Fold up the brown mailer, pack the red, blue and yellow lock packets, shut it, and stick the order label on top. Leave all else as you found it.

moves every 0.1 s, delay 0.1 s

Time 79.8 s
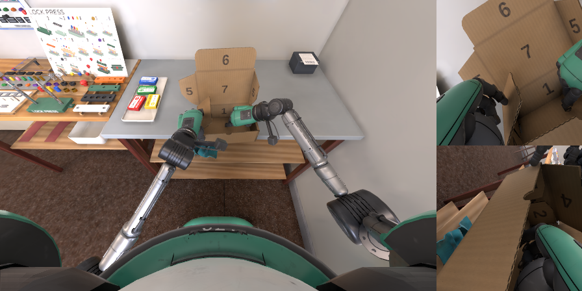C557 R519620354496587549400499494049t514503624i515591625m506543574r490541567l479539559e583591262 L487602337511587548502548412049t515497624i514408626m506456574r490460566l478461560e435601229 E500552

L514522507485494518500e512497547
L509525508480493517500t501499501i502501500e513493550
L503522508476494519500t501499501i501502500e513487555
L497517506475494521500e518484552
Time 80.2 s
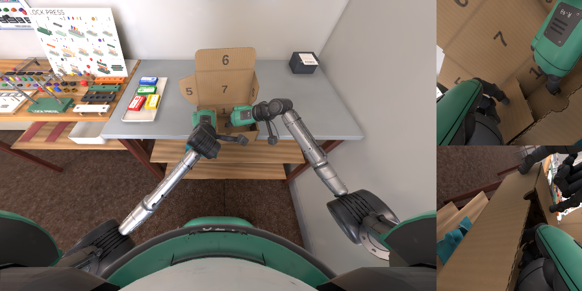C557 R519620354496587549400499494049t514503624i515591625m506543574r490541567l479539559e582591262 L491609340485594531499531405051t515498624i516408625m506456574r490460566l478461560e438600248 E500552

L496512503475497523500t500498500i500502500e523485542
L499511500476501525500
L501511499479507526500i499502500
L501511498483511526500t500501500
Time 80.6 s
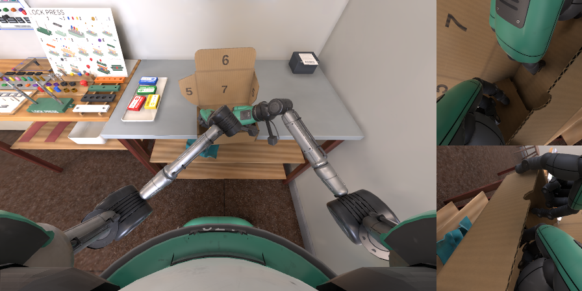C557 R519620354496587549400498494049t514503624i515591625m506543574r490541567l479539559e582591262 L489613339454589499499498400049t515497625i517408625m506456574r490460566l478461560e447594266 E500552

L500511498488513523500i499503501
L499510499493513518500i499503501
L498507500496509511500
L499504501i500501500
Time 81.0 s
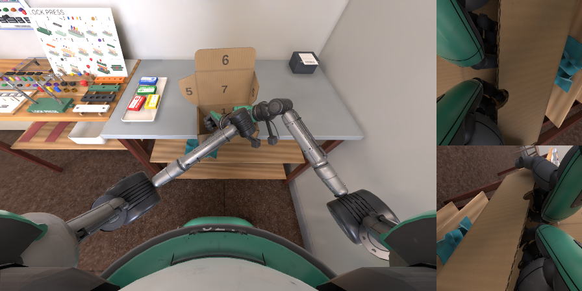C557 R519620354496587549400499494049t514503624i515591625m506543574r490541567l479539559e582591262 L488617338426567496485477404049t515498624i515410626m506456574r490460566l478461560e450590272 E500552

L500503501499500501500t500495500i500504500m500500499r500500499l501500499
Lt500492500i500506500m500500497r500500497l501499498
Li500507500l501500497
L497502501499500501500t500493500i500507500m500500497r500500497
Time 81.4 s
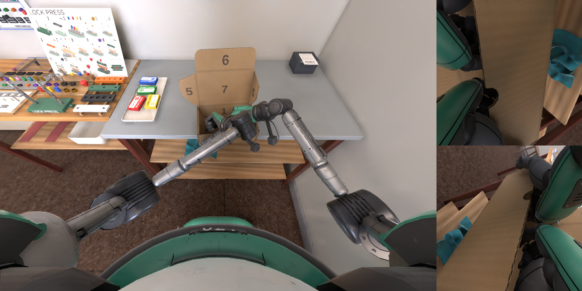C557 R519620354496587549400498494049t514503624i515591625m506543574r490541567l479539559e582591262 L488617338424565496484476404044t515493624i515412626m506456572r490460565l479461559e451590272 E500552

L495502501499502503500t500494500i500508500m500500497r500500497l500500498
L493501501499502503500i500506500m500500497r500500497l500500498
R503513500 L491500501500501503500t500498500i500504500m500500497l500499498
R504513500 L490500501t499500500i500503500r500499498
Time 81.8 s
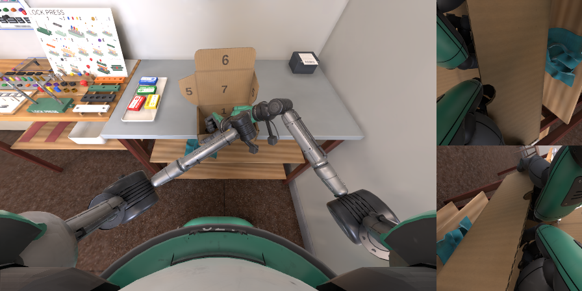C557 R518620354496587549400498494049t514503624i515591625m506543574r490541567l479539559e582591262 L487616338423563498482474405038t516489624i515414626m506456569r490460562l479461556e449590272 E500552

R505513501 L489500501t499501500i499502500m500500499r500499500
L487500501t499500500i498504500m500500501l500500501
R505514501 L486501501t500506500i498499500m500500502r500500502
L486502501t500507500m500500506l500500502
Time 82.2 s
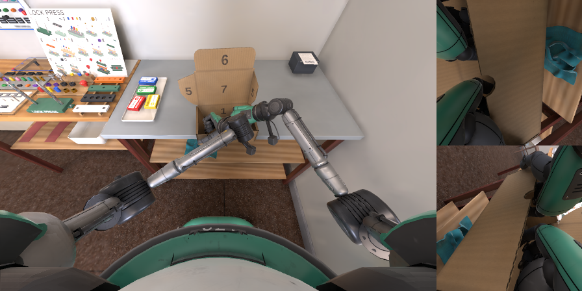C557 R519620354496587549400499494044t514508625i515590626m506543574r490541567l479539559e582591262 L485615337422563500480475405041t515489624i517410625m506456568r490459561l479460555e446590272 E500552

R506514501t504499501 L485502502t500508500i497501500m500500506r500500502
Rt505498500 L485502503r500500502l500500502
Rt505496500 L487503503499496501500i497504501r500500502
Rt505494500 Li496506501r500500502l500500502
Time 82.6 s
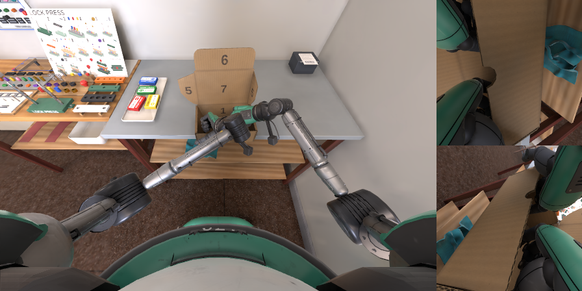C557 R519620354496587549400499494042t513510625i515589626m506543574r490541567l479539559e582591262 L483615337422563501478475406051t515497625i518405625m506456574r490459563l478460557e444591271 E500552

Rt505493500i504492501 Li496507501r500500502
R500501502500500500500t504492499i503492501 L500501502500500500500i494509501
Rt504491499 Li495510501l501501501
Rt503491499i502493501 Li495509500
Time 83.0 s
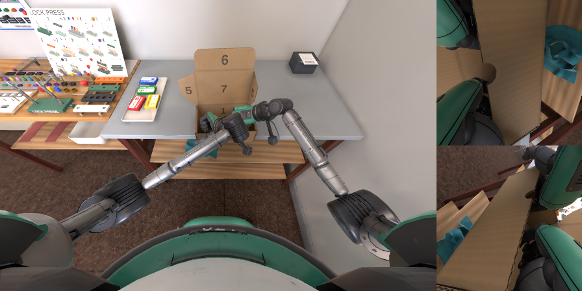C557 R519620354496587549400499495043t515508625i516589626m506543574r490541567l479539559e582591262 L483615337423563502477475406051t515497625i517406625m506456574r490459565l478460559e444591271 E500552

Rt501493499i501497500
Rt501493499i500498500 Li498507500
Rt501492499i500499500 Li498507500
R504505501499500499500i500501500 L494501501500497500500i499506500
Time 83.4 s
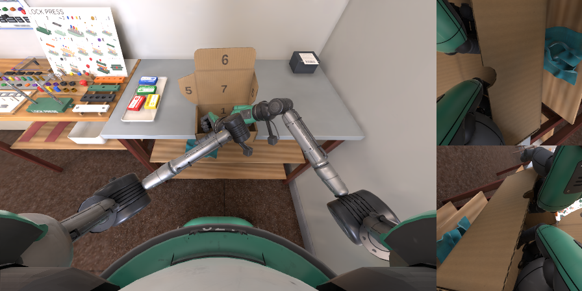C557 R518619354495587549400498494044t517505625i517585626m506543574r490541567l479539559e582591261 L484615336423563502477475406049t515497625i514409625m506456574r490459566l479461560e444591270 E500552

R507511500497499498500t501491499i500502500 L488501500500495501500
R509515500496499497500i499503499 L484501499499493501500
R509515500t502489498i500503499 L485502500
Ri501502500 Li498511501
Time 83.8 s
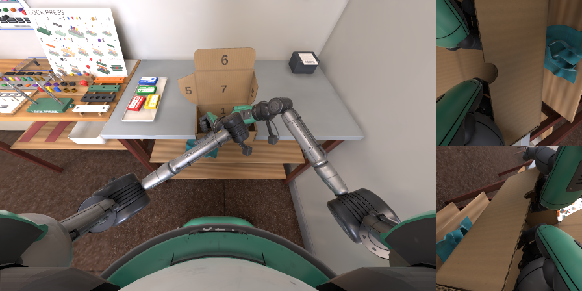C557 R518620354496588548400499493043t515508625i514587626m506543574r490541567l479539559e582590263 L482614336423563500479474406051t515497625i515405625m506456574r490459566l479461560e444591271 E500552

Rt504485497i503502500 L490504503i497513501
Rt504485497i504503500 Li497514501
Rt504484497 L490504503i497514501
Rt502484497i504505501 L487504504500496501500i497515501
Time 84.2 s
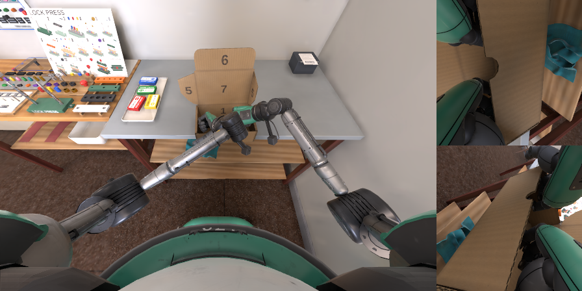C557 R519620354497588548400500494043t513508625i513587625m506543574r490541567l479539559e582591263 L481614336423563500479474406051t515497625i516405625m506456574r490459566l479461560e443591271 E500552

Rt502483497i505505501 L485503505500497502500i497515501
Rt502482496i505506501 L486503505500498501500i498514501
Ri506506501 L485502505i497514501
Rt502480495i506507500 L486503504499496501500
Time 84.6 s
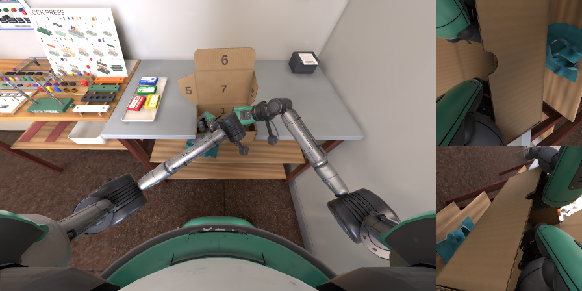C557 R519620354497588548400500494043t512508625i513588625m506543574r490541567l479539559e582591263 L480614337423563502477475406050t515497625i516408625m506456574r490459566l479461560e442591271 E500552

Rt501479495i507507500 L487502504500494500500i496514500
Ri507508500 L489500505501489495500i495514500
Rt502481495 L490497506502484490500
Rt504484495i508508500 L491495506503483488500
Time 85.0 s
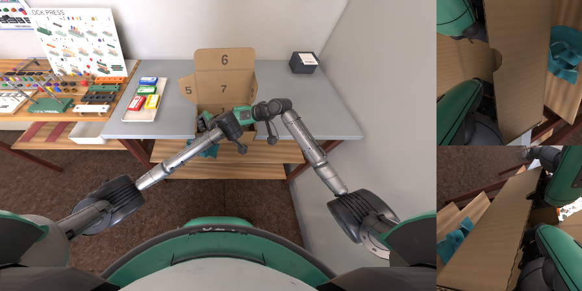C557 R518620354496587548400499494042t512508625i514588625m506543574r490541567l479539559e582591262 L480614337426567501477476406050t515497625i518408626m506456574r490459566l479461560e441591270 E500552

Rt505484496i508508500 L492496505504483488500i494515499
Ri507507500 L492501505505483488500i493515499
L492506505505484489500i492515499
Rt504479497 L492509504504486491500i493513499
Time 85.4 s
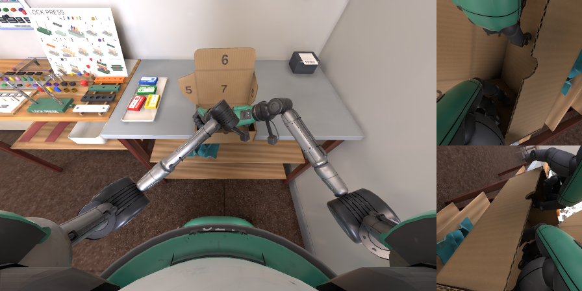C557 R518620354496588548400499494041t514513623i516594625m506543574r490541567l479539559e582591262 L481613338441580492489483402049t515497625i518411626m506456574r490459566l479461560e443592268 E500552

Ri505502500 L492511503503488493500i493511499
Ri505501500 L491512502502489495500i493509499
Ri505500500 L491514501501491497500
Ri505499500 L492517500i494506500
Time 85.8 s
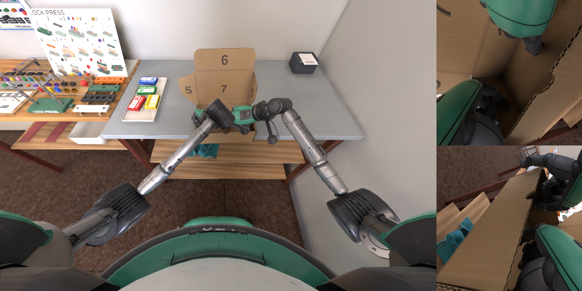C557 R518620354496588548400499494040t514513623i516594625m506543574r490541567l479539559e582591263 L482614340452587492498490401047t515497625i515415625m506456574r490460566l479461560e444594266 E500552

L492518500i494503500r499500501
Ri505498501 Li494501500
Ri504497501 Li495500500
Ri504496501 Li495498499
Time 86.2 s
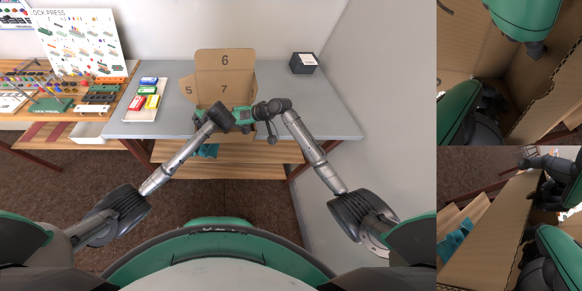C557 R518620354496588548400499494041t514513623i516594625m506543574r490541567l479539559e582591263 L483615340453588494501493400046t515497625i514417626m506456574r491460566l479461560e445594266 E500552

Ri504496501 Li495497499
Rt503480497i504495501 Li495495499
Li494494499
R508513502i504494501 L493512500496497498500i494493499r498500500
R506513503i505493502 L497501500498498494500i495491498
R504513503t503480497 L499488501501500489500i495490498
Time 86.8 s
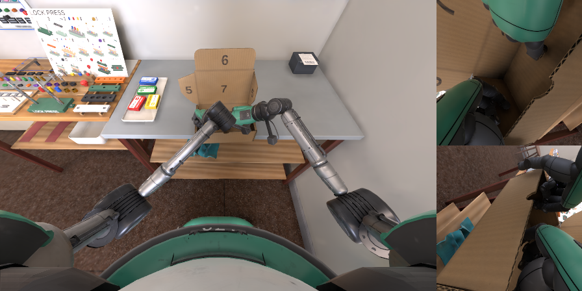C557 R518620354496588548400499493041t513512623i515594625m506543574r490541567l479539559e582591263 L483615340454588494501493400046t515497625i514416626m506456574r490459567l479461560e445594265 E500552

R503513502t504481498 L497473502505503483500r499501499e484502493
R502514502i504495501 L491463503508508478500i498495499e467499493
R501514502t504485498 L481464504508513474500i500499500r501500500e455499485
R501514502t505487498 L469471507507516472500i502502501e452500474
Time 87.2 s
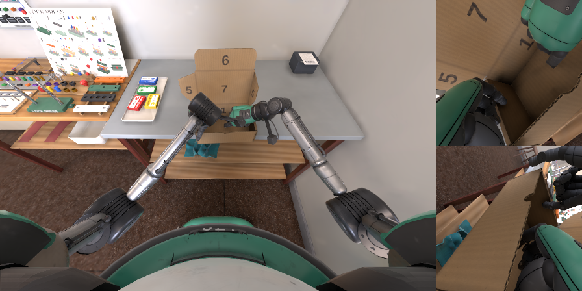C557 R517620354494588548400497492045t514505623i516588626m506543574r490541567l479539559e582591263 L482606340473596502493500400051t515497625i511406624m506456574r489460566l479461560e438595262 E500552

Rt504489498i503500501 L455482512506518472500i503504501
Ri503502501 L447490518505520473500
Rt504491498 L448495526504520474500i502502500
Ri503503500 L456497536503519475500
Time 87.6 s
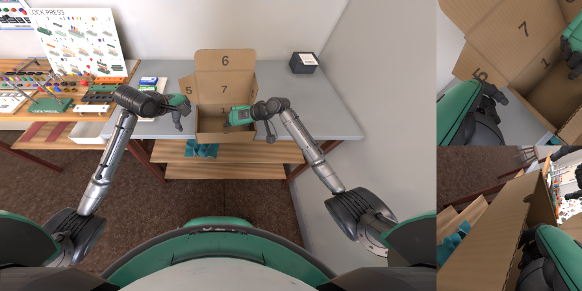C557 R516620354494588548400497492048t515501622i516586626m506543574r490541567l479539559e581591264 L467597344512598512470515406050t515497625i514409625m506456574r490460567l479461560e418594251 E500552

Ri503505500 L469499548502518476500
L486500550501515480500
Ri502506500 L505500539500511486500
Ri502507500 L518501519500507492500
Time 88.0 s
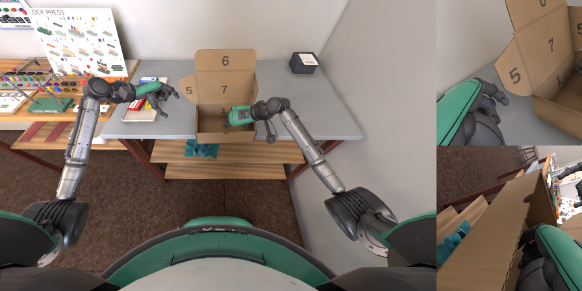C557 R516620354494588547400497492049t516501622i516586626m506543574r490541567l479539559e582591264 L454595362548587507455532417050t515497625i515409625m506456574r490460567l479461560e415587262 E500552

Rt503492498i502508500 L521500497501502498500
Ri502509500 L518500480503499502500
Ri502510500 L514499471505497505500
Ri502511499 L514499470506496507500e498512468
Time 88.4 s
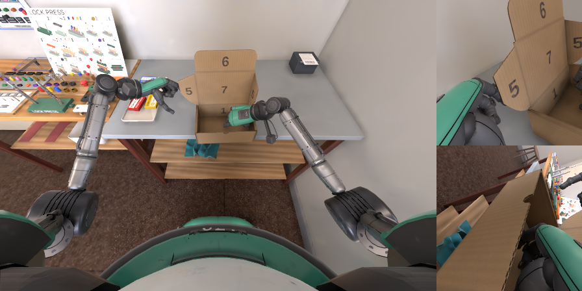C557 R516620354494588547400498492048t516502622i515586626m506543574r490541567l479539559e581591264 L461595361551586508453535419050t515497625i515409625m506456574r490460567l479461560e416589261 E500552

L520497473507496510500e501511472
R504514501i503508499 L527496479507496511500
L533494489508495510500i502502501
Ri504504500 L535492500508496509500i502502501
